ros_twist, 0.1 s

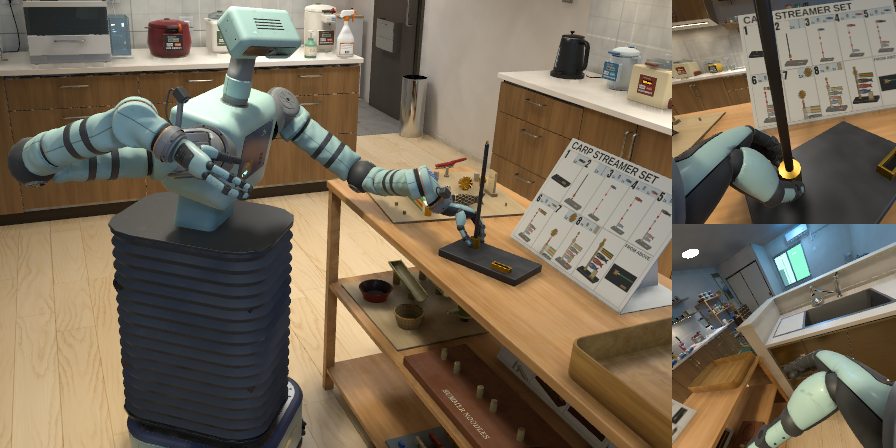R 296 -478 343, 72 57 -39, 53 -82 -21, 81, tips 13 -10 103, 18 89 104, 3 90 105. L 677 84 38, 46 -38 -81, -64 -77 0, 20, tips 14 -22 105, 20 -55 105, 5 -55 105. Base. Camera 748 -1523 732, -24 89 -39, 96 27 3

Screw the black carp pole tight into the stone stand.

right_twist: {linear: {x: -0.002, y: 0.003, z: 0.002}, angular: {x: 0.00, y: 0.00, z: 0.00}}
right_gripper: {position: 0.081}
right_thumb: {thumb_x: 0.000, thumb_y: 0.000, thumb_z: 0.000}
right_index: {index_x: 0.000, index_y: 0.000, index_z: 0.000}
right_middle: {middle_x: 0.000, middle_y: 0.000, middle_z: 0.000}
left_twist: {linear: {x: 0.002, y: 0.002, z: -0.005}, angular: {x: 0.00, y: 0.05, z: -2.05}}
left_gripper: {position: 0.004}
left_thumb: {thumb_x: 0.000, thumb_y: 0.000, thumb_z: 0.000}
left_index: {index_x: 0.000, index_y: 0.000, index_z: 0.000}
left_middle: {middle_x: 0.000, middle_y: 0.000, middle_z: 0.000}
cmd_vel: {linear: {x: 0.000, y: 0.000}, angular: {z: 0.00}}
